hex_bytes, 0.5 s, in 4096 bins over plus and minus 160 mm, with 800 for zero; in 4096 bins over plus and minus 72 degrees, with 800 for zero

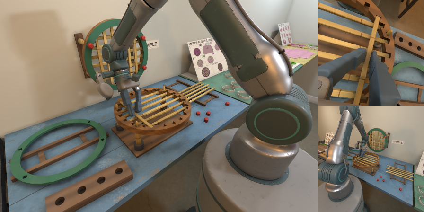R -105 386 547, 28 86 -42, -77 -6 -63, 15. Base. Camera 516, 0 54 84, 100 0 0

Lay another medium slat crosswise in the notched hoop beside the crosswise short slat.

8F86F16247EE801826D67800800800
